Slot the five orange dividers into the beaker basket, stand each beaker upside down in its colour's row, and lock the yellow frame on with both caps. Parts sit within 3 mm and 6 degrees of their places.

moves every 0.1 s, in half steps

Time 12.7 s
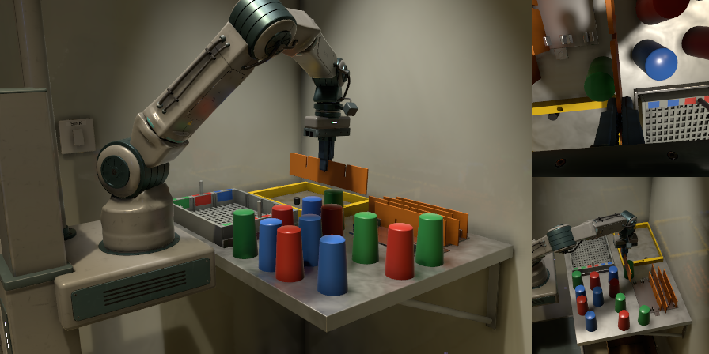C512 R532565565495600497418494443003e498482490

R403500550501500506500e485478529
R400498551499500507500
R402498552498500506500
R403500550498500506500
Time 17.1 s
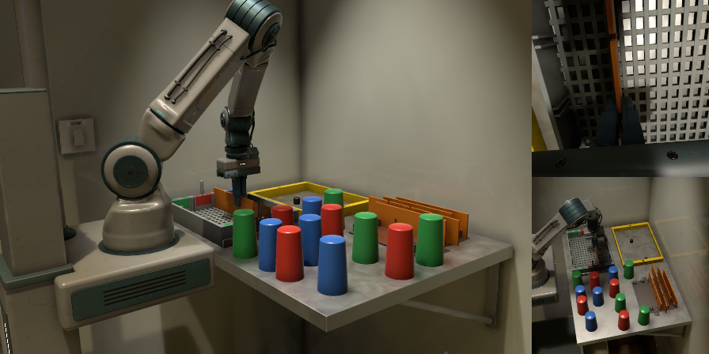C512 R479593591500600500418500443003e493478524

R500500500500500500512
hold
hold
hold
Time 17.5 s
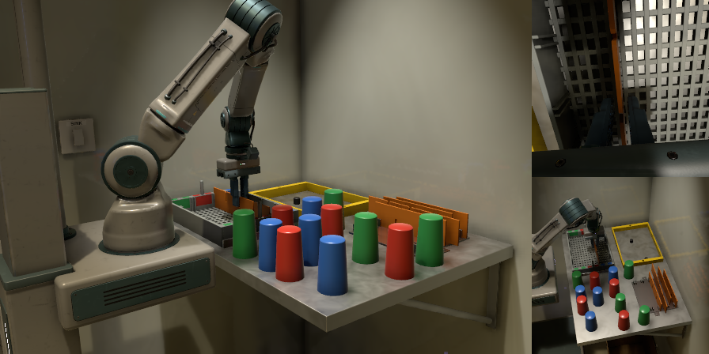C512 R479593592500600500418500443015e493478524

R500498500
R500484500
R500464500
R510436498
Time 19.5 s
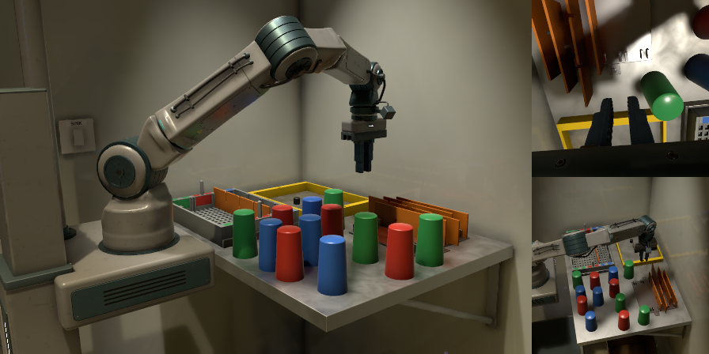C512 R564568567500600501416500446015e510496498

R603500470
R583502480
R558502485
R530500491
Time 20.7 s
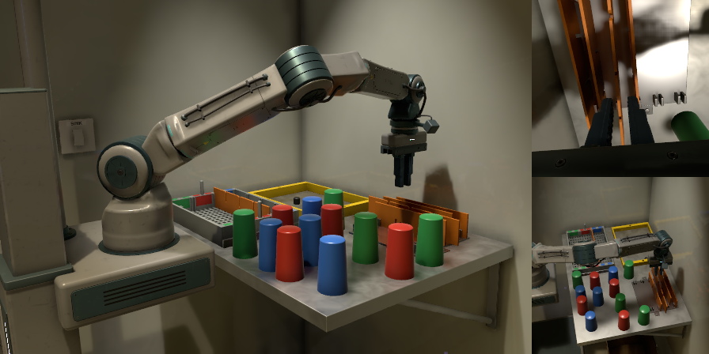C512 R583581558500600500416500446015e518509500

R526584474500502500500
R514574486
R504558495
R500542497
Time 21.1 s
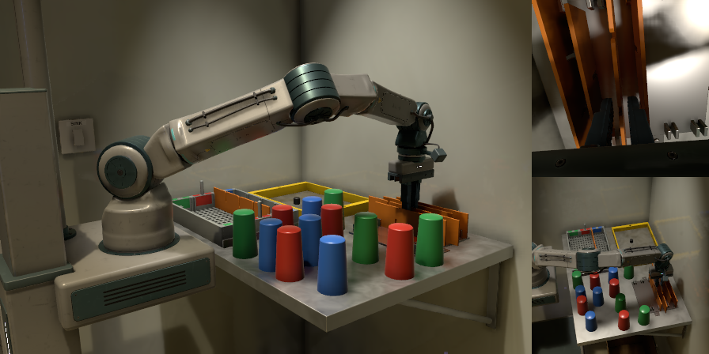C512 R585593557500600500416500446015e520514499

R500522500
hold
hold
R500498500500500500485
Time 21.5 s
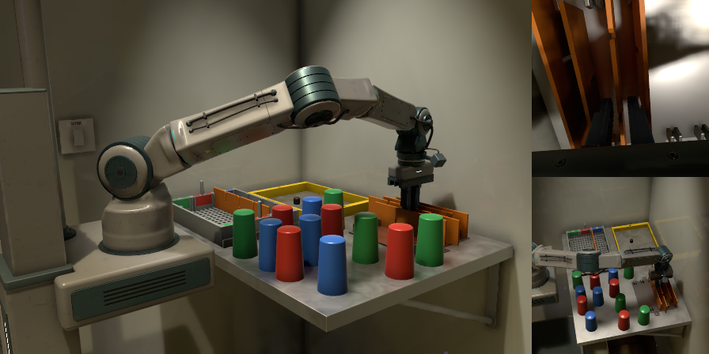C512 R585595557500600500416500446015e520516499

hold
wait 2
R500496500
R500482500
R498464499
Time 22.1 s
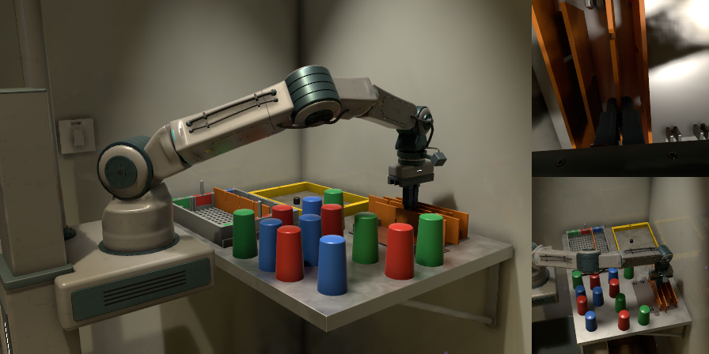C512 R585593557500600500416500446004e520515499

R498436499
R497414500
R482404503
R461410510
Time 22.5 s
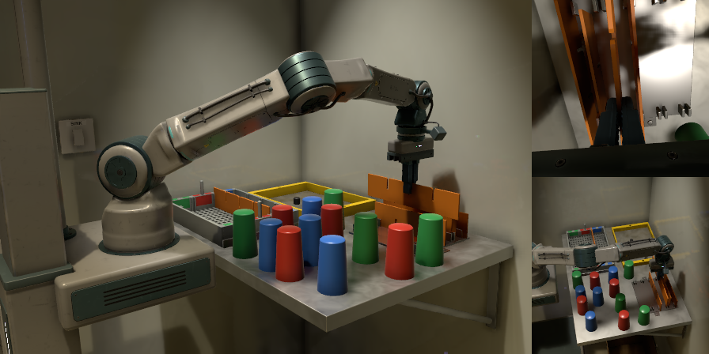C512 R584577557500600500416500446004e517508498

R432432515499498502500
R407456520497498503500e459434480
R393474522e457436481
R389486524499500504500e458444482
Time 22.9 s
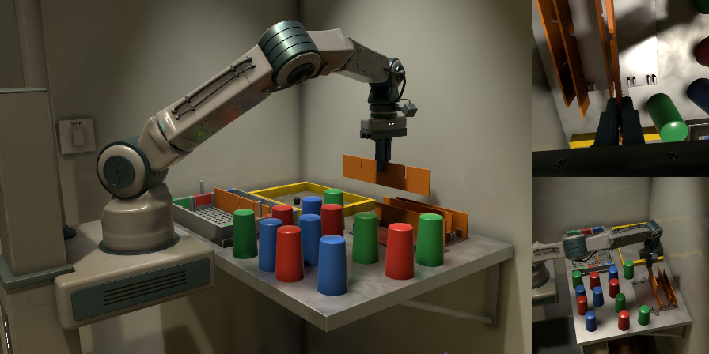C512 R566566561500600499416499446004e509494494

R386496524499500507500
R388498525499498507500
R388500525498498506500
R386500524
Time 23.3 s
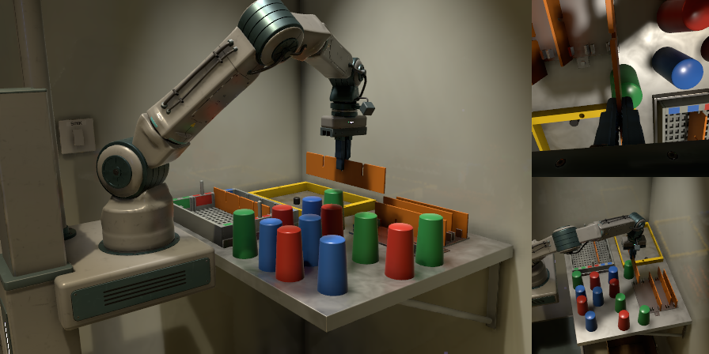C512 R542565566496600498417496445004e501485492

R386500524499500504500
R388500525499498507500
R389500524e467468512
R389500524498498506500e463466517
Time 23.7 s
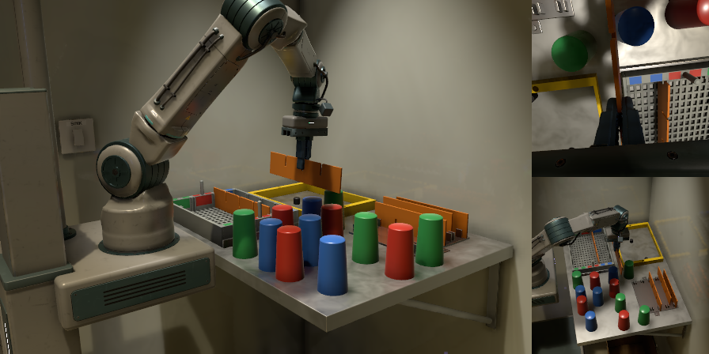C512 R518565571493600497417493444004e493477493

R386498524
R388500525499500504500
R389502524498500506500
R390506525499498507500
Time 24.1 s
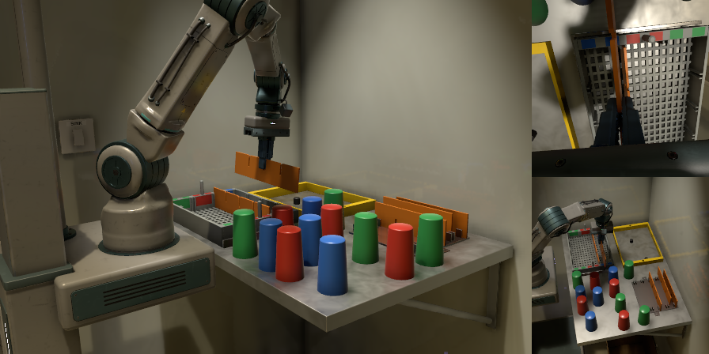C512 R493565576490599496418489444004e486471498

R390512525
R392522523499500504500
R403540522
R421556519
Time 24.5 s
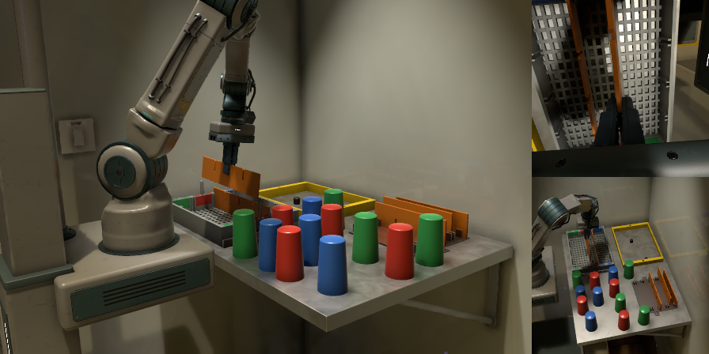C512 R471570580487599495418487444004e483468507

R453556511
R479544504
R494524501
R500508500
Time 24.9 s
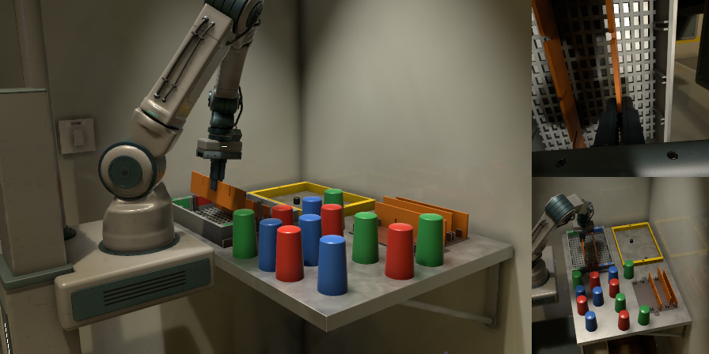C512 R464580582487599495419486443004e485470514

hold
hold
hold
R501508498
R501516498500498500500
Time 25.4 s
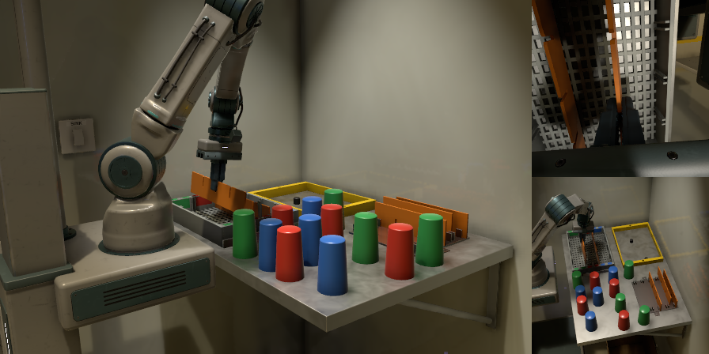C512 R464581582487599495419487444004e485470514

R506514502
R511506506500496500500
R508504499502496501500
R506504489
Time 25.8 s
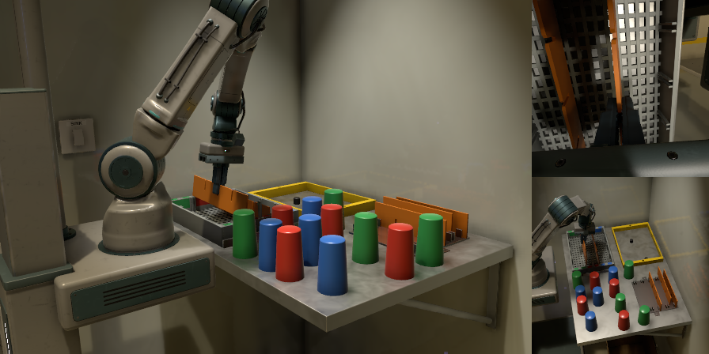C512 R465583582486599494419486443004e487472516

R502506488500496497500
R502508491497500497500
R505508497497504497500
R507506501500508497500
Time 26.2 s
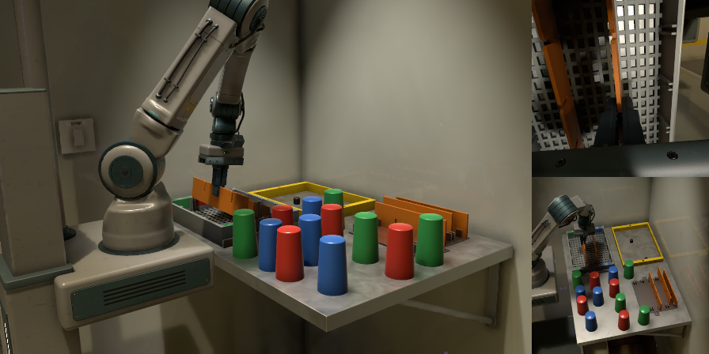C512 R465584581487599494419486443004e487471516

R498506499507504485500
R490504500514500476500
R490500500511498480500
R494500501503498493500
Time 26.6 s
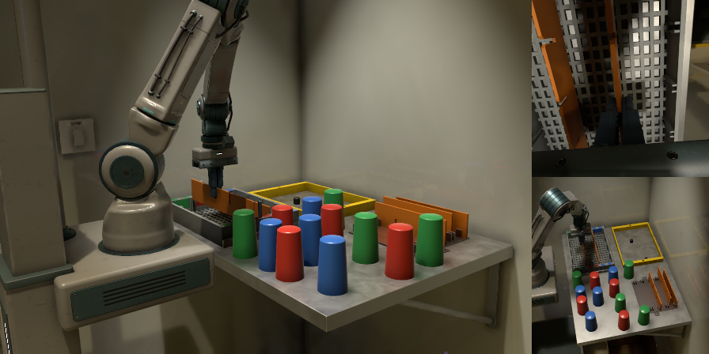C512 R464584581500600500418500443004e477466517

hold
hold
hold
hold
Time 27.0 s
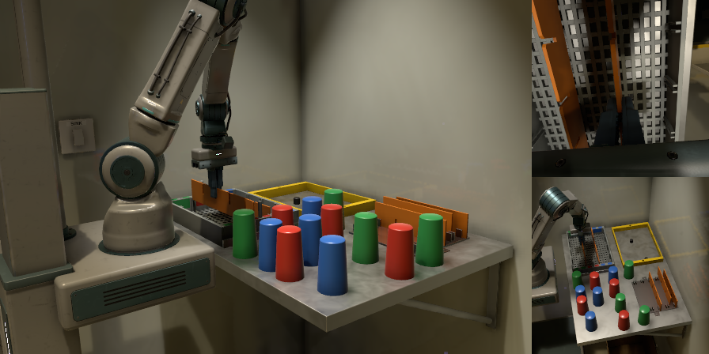C512 R464584581500600500418500443004e477465518

R500512500
R500524500
R500534500
R500534500
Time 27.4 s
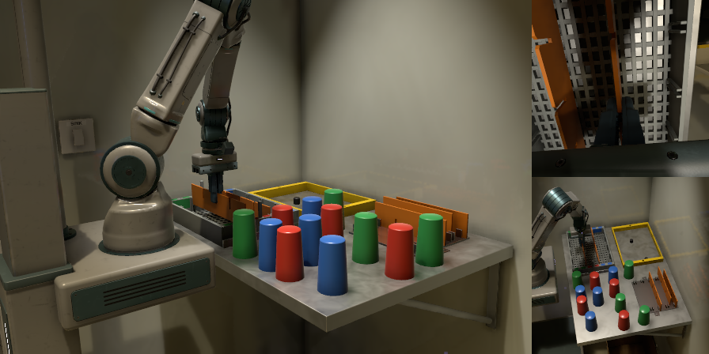C512 R464589581500600500418500443004e479467521

R500528500e522518520
R499518502e523516513
R499510502e512510507
Re503504503
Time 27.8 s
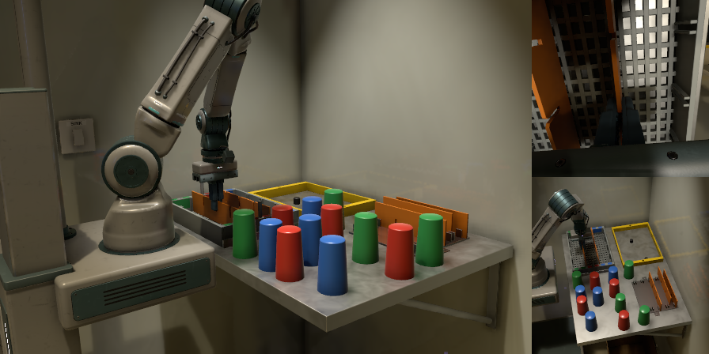C512 R464593581500600500418500443004e483470524

hold
hold
R500500500
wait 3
R500500500500500500511
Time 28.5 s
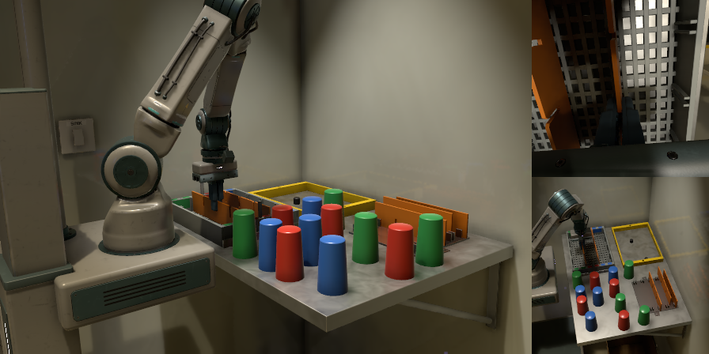C512 R464593581500600501418500443004e483470523

hold
R500500500
hold
R500494500
R500476500
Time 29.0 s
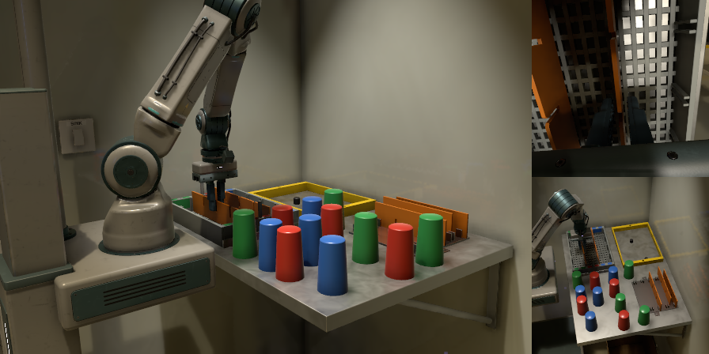C512 R464593581500600501418500443015e483470523

R504452498
R512426497
R529416493
R555424483
